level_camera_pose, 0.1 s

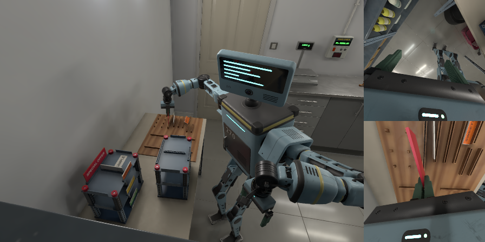R -120 880 1349, 0 100 0, 100 0 9, 3. L 276 715 410, 0 100 0, -37 0 93, 110. Base. Camera 1032, 0 58 82, 100 0 0
R470720587500600500600500509003 L569679352500600500463500593110 B500500500

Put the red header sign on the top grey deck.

R470713573500600500591500541000 L569679353
